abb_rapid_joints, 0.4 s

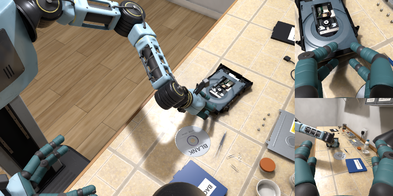R joints 15 33 -12 128 -89 53 -129, 446 -38 318, 32 94 -7, 95 -32 8, 112, tips 19 -66 131, 19 66 131, -19 66 131, -19 -66 131. L joints 41 58 -61 96 18 -87 -167, 527 453 44, 34 65 -68, 89 -45 1, 21, tips 19 19 131, 19 -19 131, -19 -19 131, -19 19 131. Torso joints 744. Camera 686 -127 813, -36 50 -79, 82 58 0
T_ROB_R: MoveAbsJ [15.0,32.7,-11.9,127.7,-88.7,52.9,-129.2], vmax, fine, tool0;
T_ROB_R: g_MoveTo 111.7;
T_ROB_R: Set_thumb [18.6,-65.8,131.2];
T_ROB_R: Set_index [18.6,65.7,131.2];
T_ROB_R: Set_middle [-18.6,65.7,131.2];
T_ROB_R: Set_ring [-18.6,-65.7,131.2];
T_ROB_L: MoveAbsJ [41.4,57.6,-61.1,95.7,17.6,-87.3,-166.5], vmax, fine, tool0;
T_ROB_L: g_MoveTo 21.2;
T_ROB_L: Set_thumb [18.6,18.8,131.4];
T_ROB_L: Set_index [18.6,-18.6,131.3];
T_ROB_L: Set_middle [-18.6,-18.6,130.9];
T_ROB_L: Set_ring [-18.6,18.7,131.1];
Set_torso [744.0];

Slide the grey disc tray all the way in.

T_ROB_L: MoveAbsJ [41.5,59.2,-60.6,93.6,18.5,-84.2,-168.1], vmax, fine, tool0;
T_ROB_L: g_MoveTo 20.7;
T_ROB_L: Set_thumb [18.5,18.2,131.6];
T_ROB_L: Set_index [18.6,-18.9,131.5];
T_ROB_L: Set_middle [-18.6,-18.8,131.7];
T_ROB_L: Set_ring [-18.6,18.6,131.1];
